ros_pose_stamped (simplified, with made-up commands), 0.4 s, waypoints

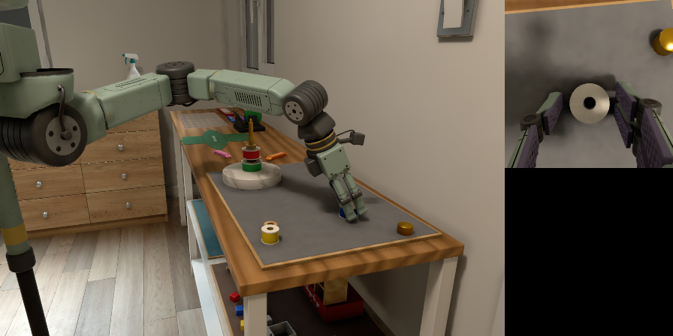R 804 -69 40, 42 -5 -91, -12 -99 0, 59. Base. Camera 382 -722 369, 29 91 -31, 95 -31 -2
pose: {position: {x: 0.8042, y: -0.0690, z: 0.0403}, orientation: {x: 0.975, y: -0.057, z: 0.216, w: 0.011}}
gripper: {position: 0.0585}
base: {forward: 0.0000, left: 0.0000, turn_left: 0.000}

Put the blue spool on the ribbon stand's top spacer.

pose: {position: {x: 0.8040, y: -0.0687, z: 0.0400}, orientation: {x: 0.975, y: -0.057, z: 0.216, w: 0.011}}
gripper: {position: 0.0385}
